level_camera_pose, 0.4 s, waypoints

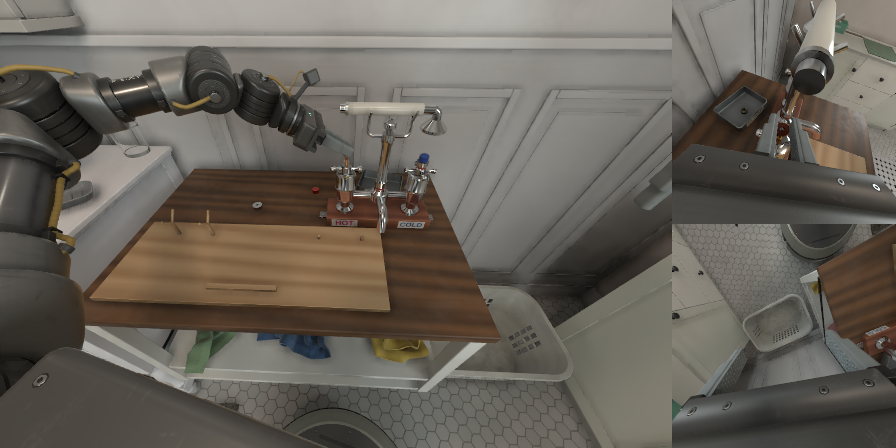R 462 188 225, 0 100 0, -96 0 28, 110. L 24 251 508, 84 53 10, 12 0 -99, 18. Base. Head 16 44. Camera 460, 0 70 72, 100 0 0
R616547306500600500404500528110 L506563377584553510512500401018 B500500500 E500500

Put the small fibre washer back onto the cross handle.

L506565377584553510512500401014
